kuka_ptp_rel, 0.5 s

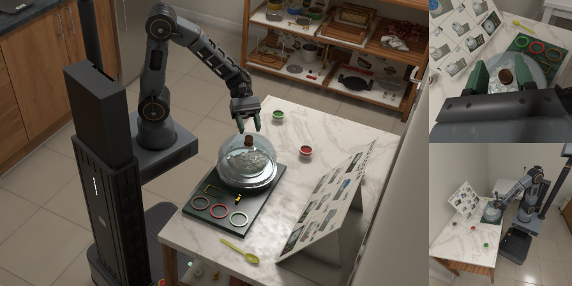R joints 40 1 136 -79 67 -46, 202 -338 225, -46 -79 -40, -86 51 -2, 46. Torso joints 505. Base. Camera -742 -1157 1222, 52 55 -65, 74 -68 2

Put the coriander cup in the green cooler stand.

PTP_REL {A1 -9.81, A2 0.04, A3 1.71, A4 -2.70, A5 -7.98, A6 -0.55}
GRIP(54.9)
